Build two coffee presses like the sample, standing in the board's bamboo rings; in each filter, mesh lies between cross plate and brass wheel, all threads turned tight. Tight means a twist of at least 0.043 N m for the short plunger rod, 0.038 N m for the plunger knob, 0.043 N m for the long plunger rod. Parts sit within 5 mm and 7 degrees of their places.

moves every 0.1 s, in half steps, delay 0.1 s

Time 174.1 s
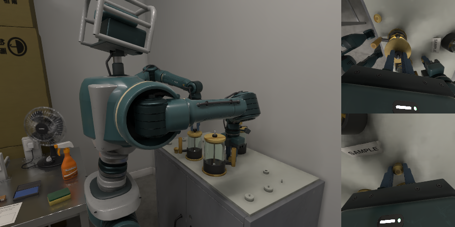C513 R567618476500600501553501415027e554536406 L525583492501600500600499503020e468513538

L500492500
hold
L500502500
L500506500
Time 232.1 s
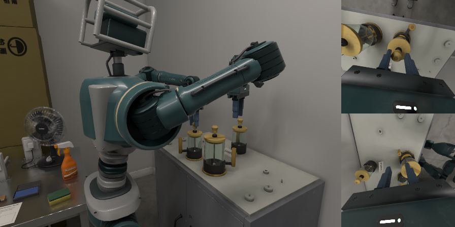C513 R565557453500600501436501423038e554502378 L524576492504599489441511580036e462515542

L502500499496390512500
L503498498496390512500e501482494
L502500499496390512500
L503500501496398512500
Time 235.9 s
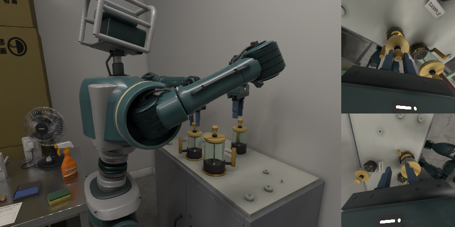C513 R565557453500600501436501423038e554502378 L525577493503599490559490420027e464525543

L506502494500610486500
L503502493500610486500
L503502493500606486500e498506501
L501502497499566491500
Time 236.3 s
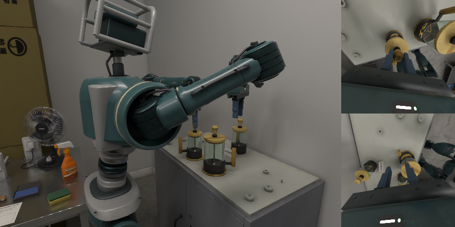C513 R565557453500600501436501423038e554502378 L526577493505599490481491402027e464527543

hold
hold
L502500499
L502500499500500500510
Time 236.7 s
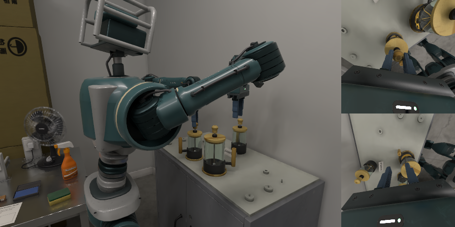C513 R565557453500600501436501423038e554502378 L526577492505599489463492408027e464527544

hold
hold
hold
L500500500498494501500
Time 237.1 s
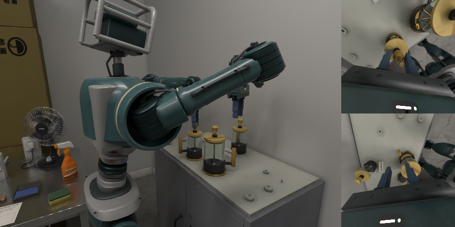C513 R565557453500600501436501423038e554502378 L526577492505599489463492408037e464527543

L498500501496456505500
L499500503497414509500
L501500504496394512500
L499500503496390512500
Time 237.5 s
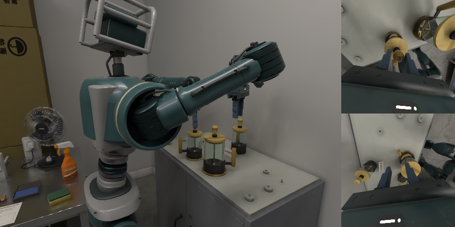C513 R565557453500600501436501423038e554502378 L526577493505599489514488402037e463527544

L499500503497388514500e499484498
L499500503497390514500
L498500501496390512500
L497502502496390512500
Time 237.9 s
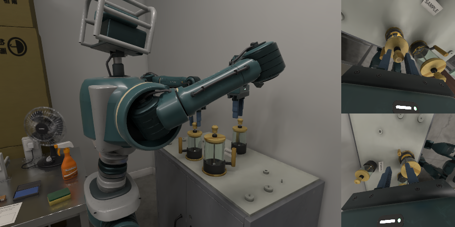C513 R565557453500600501436501423038e554502378 L526577493505599489583490445037e463524543

L497500502496390512500
L498500501496390512500e497486499
L497500499496390512500
L497500499496390512500
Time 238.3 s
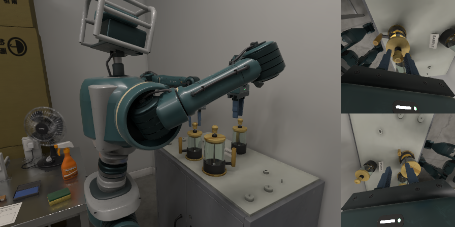C513 R565557453500600501436501423038e554501378 L525577493505599489597498524037e462522543

L497500499496390512500
L497498499496390512500e499486498
L498498497496390512500
L498500497496390512500
